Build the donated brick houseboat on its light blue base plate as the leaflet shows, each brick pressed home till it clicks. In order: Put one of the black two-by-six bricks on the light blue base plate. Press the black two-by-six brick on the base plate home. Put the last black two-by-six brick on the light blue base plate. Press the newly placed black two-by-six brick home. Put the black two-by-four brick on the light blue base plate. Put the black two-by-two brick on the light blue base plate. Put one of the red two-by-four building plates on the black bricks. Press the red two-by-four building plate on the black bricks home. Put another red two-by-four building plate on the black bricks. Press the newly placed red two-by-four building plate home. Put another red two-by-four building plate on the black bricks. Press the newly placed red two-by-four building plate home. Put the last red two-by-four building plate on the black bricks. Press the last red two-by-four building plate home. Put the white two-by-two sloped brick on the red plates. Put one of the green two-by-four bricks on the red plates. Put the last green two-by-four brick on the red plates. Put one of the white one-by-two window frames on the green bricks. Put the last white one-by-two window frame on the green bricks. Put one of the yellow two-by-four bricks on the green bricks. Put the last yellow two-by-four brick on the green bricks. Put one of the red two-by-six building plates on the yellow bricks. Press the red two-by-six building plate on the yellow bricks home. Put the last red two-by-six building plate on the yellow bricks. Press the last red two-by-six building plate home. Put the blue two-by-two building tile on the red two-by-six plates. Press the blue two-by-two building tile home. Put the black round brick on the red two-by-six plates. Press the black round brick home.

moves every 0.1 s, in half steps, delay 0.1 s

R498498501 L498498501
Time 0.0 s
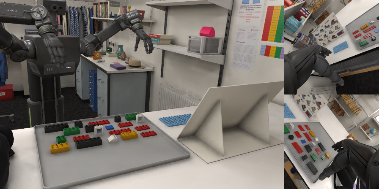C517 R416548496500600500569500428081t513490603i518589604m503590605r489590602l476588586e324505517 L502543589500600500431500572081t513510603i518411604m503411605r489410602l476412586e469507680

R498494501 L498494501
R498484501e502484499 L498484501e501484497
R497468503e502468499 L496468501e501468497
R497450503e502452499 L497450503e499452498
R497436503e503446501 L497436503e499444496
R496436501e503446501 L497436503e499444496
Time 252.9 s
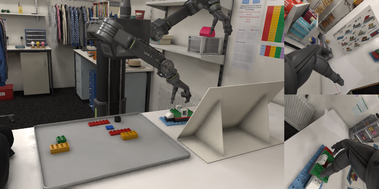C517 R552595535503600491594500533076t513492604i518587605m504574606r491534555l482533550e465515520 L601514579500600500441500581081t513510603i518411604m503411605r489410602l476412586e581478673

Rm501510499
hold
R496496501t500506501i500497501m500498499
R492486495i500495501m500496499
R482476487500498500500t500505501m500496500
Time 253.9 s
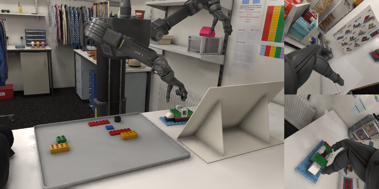C517 R542591525503600493594500535069t513501605i520582606m505583606r492534555l482533549e454516516 L601514579500600500441500581081t513510603i518411604m503411605r489410602l476412586e581478673

R396504402503494503500e402534490
R396504402503494503500e413532497
R396504402503494503500e425530501
R397504404503494503500e433528504
R397506404503494503500e445526506
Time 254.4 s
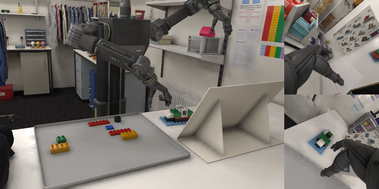C517 R520591504502600496592500539074t513496604i520583605m505583605r492534556l482533550e433522514 L601513579500600500441500581081t513510603i518411604m503411605r489410602l476412586e581478673

R397508404503494501500e455524506
R399508404503494501500e472520504
R404522410503496501500e486522503
R414538419503496503500
R435556441503496503500
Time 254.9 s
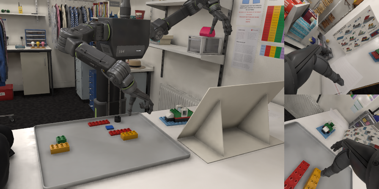C517 R499594484501600498590499543074t513496604i520583605m505583605r492534556l482533550e424527515 L601514579500600500441500581081t513510603i518411604m503411605r489410602l476412586e581478673

R457564461
R478560481501498502500
R491548493
R496528500
R499512503498498501500
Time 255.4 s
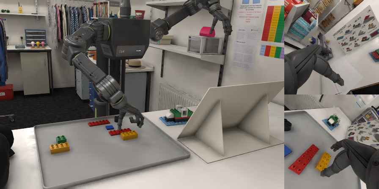C517 R492606477500600500589500545074t513496604i520583605m505583605r492534556l482533550e427535516 L601514579500600500441500581081t513510603i518411604m503411605r489410602l476412586e581478673

hold
hold
R499498503500500500500
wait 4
R500498504
hold
hold
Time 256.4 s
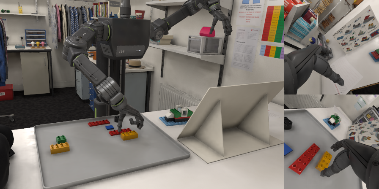C517 R492607477500600500589500545074t513496604i520583605m505583605r492534556l482533550e428536516 L601514579500600500441500581081t513510603i518411604m503411605r489410602l476412586e581478673

hold
R498508501
R498518501
R498526501
R499526503
R499524503
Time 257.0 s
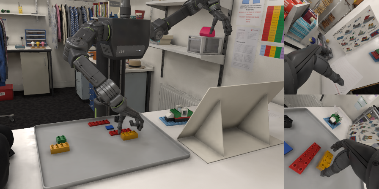C517 R492610477500600500589500545074t513496604i520583605m505583605r492534556l482533550e429538516 L601514579500600500441500581081t513510603i518411604m503411605r489410602l476412586e581478673

R499518503
hold
hold
hold
Rt500504500i500498500m500498500
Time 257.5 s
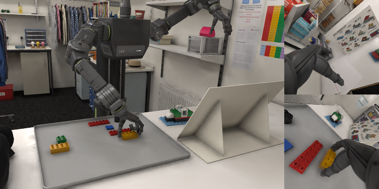C517 R492614477500600500589500545074t513497604i520583605m505583605r492534556l482533550e431540517 L601514579500600500441500581081t513510603i518411604m503411605r489410602l476412586e581478673

Rt500506500i500495500m500496500
Rt500506500m500495500
Rt500506500i500496500m500495500
Rt500506500i500496500m500495500
Rt500501500i500495500m500495500
Rt500507500i500498500m500498499
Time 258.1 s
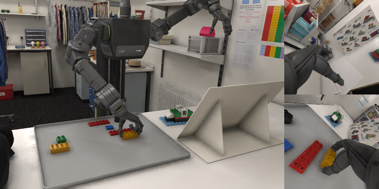C517 R492614477500600500589500545061t513503604i520577605m505577606r492534556l482533550e431540517 L601514579500600500441500581081t513510603i518411604m503411605r489410602l476412586e581478673

Rt501520499i500493500m500493499r500500498l501500498
Rt502532496i499488500m500488498
Rt502532495i499485500m500485498r500500497
Rt502532494i499483500m500483498l501500498
Rr500500498
Rr500500498l500500498
Rr500500498l500500498
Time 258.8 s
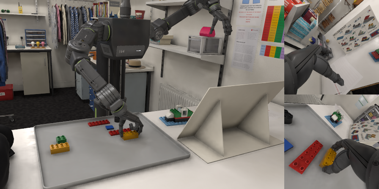C517 R492614477500600500589500545058t513506605i520576605m505576605r492534552l483533547e431540517 L601514579500600500441500581081t513510603i518411604m503411605r489410602l476412586e581478673

hold
Rr500500498l500500498
R497496503
R497484503
R499466503500504500500r500501498l500501499
R501442504500514500500e470460494
R505422507500526500500e455446494
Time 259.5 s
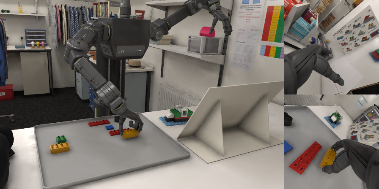C517 R492610477500600500590500544058t513506605i520577605m506577605r492534548l482533544e430539517 L601514579500600500441500581081t513510603i518411604m503411605r489410602l476412586e581478673

R515412516500538500500e447438497
R528412528499544498500e449440500
R546426542499548498500e466444500
R560444552502548499500e489448498
R571464558502550499500
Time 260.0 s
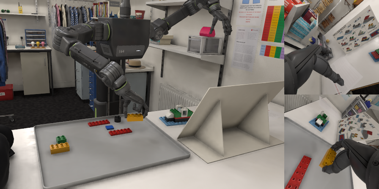C517 R498594481500600499599501517058t513506605i520577605m506577605r492535548l482534543e419526516 L601513579500600500441500581081t513510603i518411604m503411605r489410602l476412586e581478673

R577478563502550499500
R579488566499550498500
R578492569500548500500e557452493
R576494570502548499500e562474494
R577494567502548499500e560500494
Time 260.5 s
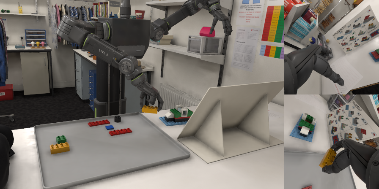C517 R514590494499600500598501481058t513506605i520577605m506576605r492535548l482534543e425515515 L601514579500600500441500581081t513510603i518411604m503411605r489410602l476412586e581478673

R579492566499550498500e569512495
R580492564499550496500e574518497
R580494564499550496500e582516501
R580494564499550496500
R578494564499550498500
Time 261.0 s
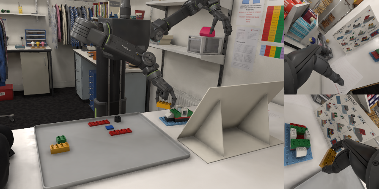C517 R531589508500600500585500448058t513506605i520577605m506576605r492535548l482534543e439516514 L601514579500600500441500581081t513510603i518411604m503411605r489410602l476412586e581478673

R578492564499550498500
R576494565500550500500e616506529
R577494567500550500500e622500539
R576498565500550500500e624502549
R575504563497548499500e618514556
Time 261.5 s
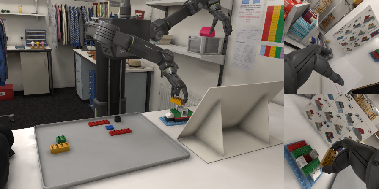C517 R548588522500600501561501421058t513506605i520577605m506576605r492535548l482534543e462518519 L601514579500600500441500581081t513510603i518411604m503411605r489410602l476412586e581478673

R568512560497546499500e611510567
R558520551499540498500e600504567
R537528535500530500500e574504553
R518528519500518500500e543510535
R503520507
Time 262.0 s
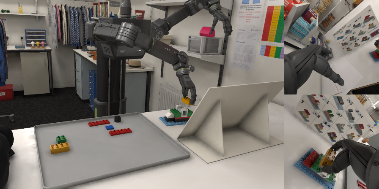C517 R561592532500600500535500406058t513506605i520576605m506576605r492535548l482534543e484519531 L602514579500600500441500581081t513510603i518411604m503411605r489410602l476412586e581478673

R498510501499504498500
R496502500
hold
hold
hold
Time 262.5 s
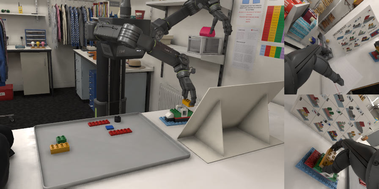C517 R561594533500600500532500405058t513506605i520576605m506576605r492535548l482534543e486521533 L601514579500600500441500581081t513510603i518411604m503411605r489410602l476412586e581477673

hold
hold
R495498498
hold
hold
hold
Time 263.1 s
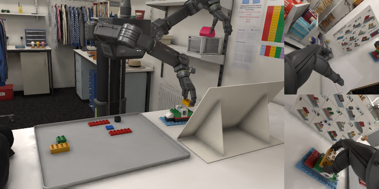C517 R561594533500600500532500405058t513506605i520576605m506576605r492535548l482534543e486520533 L601514579500600500441500581081t513510603i518411604m503411605r489410602l476412586e581477673

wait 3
R499506503500498500500
R500514504500496500500
R500522504
R499526503
R498524501
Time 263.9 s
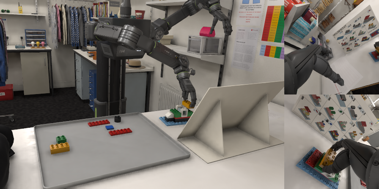C517 R561597533500600500534500406058t513506605i520576605m506576605r492535548l482534543e486522534 L601514579500600500441500581081t513510603i518411604m503411605r489410602l476412586e581477673

R496520501
R494510500
R491504499
hold
hold
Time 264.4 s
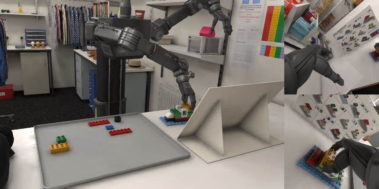C517 R561600533500600500534500406058t513506605i520577605m506576605r492535548l482534543e487524534 L601514579500600500441500581081t513510603i518411604m503411605r489410602l476412586e581477673

R496502500
R498506501
R498510501
R498510501
R496512501
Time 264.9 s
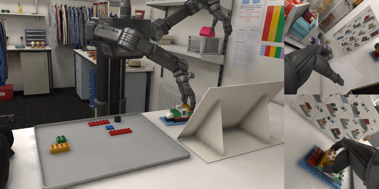C517 R561601533500600500534500406058t513506605i520576605m506576605r492535548l482534543e487525534 L601514579500600500441500581081t513510603i518411604m503411605r489410602l476412586e581477673

R496514501
hold
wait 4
R496514500t503539490i499479499m499479497r500501499l500501499
Rt503541488i499478498m499478496
R497520499i499477498
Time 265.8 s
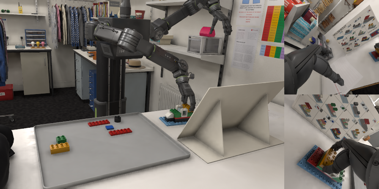C517 R561601533500600500533500406057t513506605i520576605m505576605r492535547l482534543e487526534 L601514579500600500441500581081t513510603i518411604m503411605r489410602l476412586e581477673

R497524499r499501500l500501500
R496526500
R496524500
hold
R496524501
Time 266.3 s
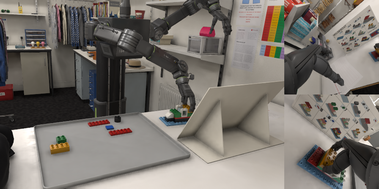C517 R561602533501600500533499406057t513506604i520576605m505576605r491536547l481535543e487527534 L601513579500600500441500581081t513510603i518411604m503411605r489410602l476412586e581477673

hold
hold
R496524500
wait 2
R496512500t503539490i498480499m500481497
R496502501t502530495i499485499m500486498
R496500501t500510500i500495500m500495500
Rt500499500i501500500m499500500
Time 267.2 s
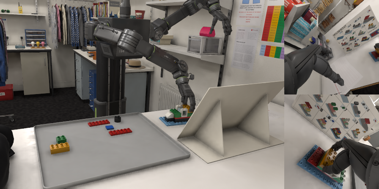C517 R561602533501600499534499406058t513506604i520576605m505576605r491536547l481535543e487527534 L601514579500600500441500581081t513510603i518411604m503411605r489410602l476412586e581477673

Rt500499500i500501500m500501500
Rt500499499i500502500m500502500
Rt500499500i500503500m500502500
Rt500495499i500506500m500505500r500499501l500499501
Rt500492500i500508500m500509500r500500503l500500502
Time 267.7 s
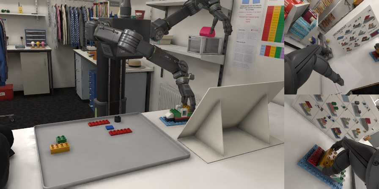C517 R561603533500600500534500406063t513503604i520579605m505578605r491536547l481535543e487526534 L601514579500600500441500581081t513510603i518411604m503411605r489410602l476412586e581478673

Rt500495500i500504500m500506500r500499505l500499503
Rt500498501i500499500m500501500r500499503l501498505
Ri500496500m500497500r501498504
Rt500501500i500497500m500496500l500500502
Rt500501500l500500501
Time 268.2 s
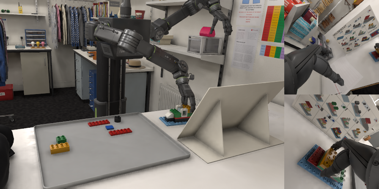C517 R561603533500600500534500406075t513496604i520583605m505584605r491534552l482533548e487526534 L601514579500600500441500581081t513510603i518411604m503411605r489410602l476412586e581477673

Rt500501500r500500502l500500501
Rl501499502
hold
R497496499
R497484499
R495468498t500499500i500501500m500501500
R484448491
